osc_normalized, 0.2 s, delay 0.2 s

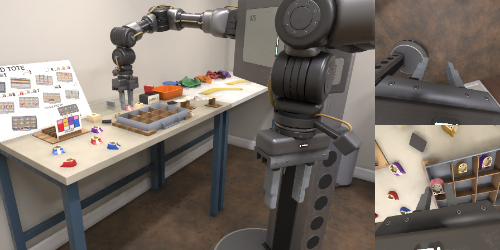R 503 -437 99, 0 0 -100, -82 -58 0, 31. L 349 434 152, 0 0 -100, 100 -1 0, 46. Base. Camera 646 765 425, -32 -89 -33, -94 33 1

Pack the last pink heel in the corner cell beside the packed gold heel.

[0.000, -0.008, -0.008, 0.000, 0.000, 0.000, 0.54, 0.000, 0.000, 0.000, 0.000, 0.000, 0.000, 0.17, 0.000, 0.000, 0.000]
